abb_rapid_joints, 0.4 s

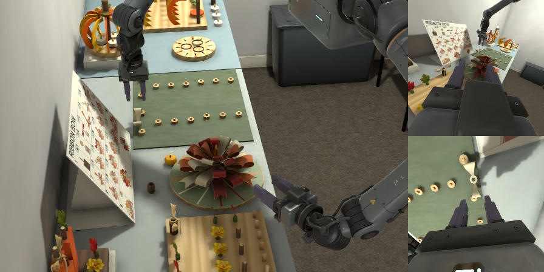R joints 81 50 -123 79 -50 2 -133, 476 -412 94, -1 0 -100, 96 -28 0, 40. L joints -6 76 -54 99 16 59 43, 317 284 221, 33 -95 -1, -95 -33 -1, 49. Torso joints 739. Base. Camera 838 1339 1255, -26 -76 -60, -94 34 -2
T_ROB_R: MoveAbsJ [81.1,50.2,-122.9,78.7,-50.3,1.5,-133.0], vmax, fine, tool0;
T_ROB_R: g_MoveTo 39.9;
T_ROB_L: MoveAbsJ [-5.8,76.1,-54.0,98.6,16.5,59.4,43.4], vmax, fine, tool0;
T_ROB_L: g_MoveTo 49.0;
Set_torso [738.9];
Set_base [0.0,0.0,0.0];

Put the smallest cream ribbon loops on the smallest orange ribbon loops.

T_ROB_R: MoveAbsJ [76.4,49.2,-123.7,73.6,-44.8,2.6,-136.8], vmax, fine, tool0;
Set_base [0.0,-0.1,0.0];
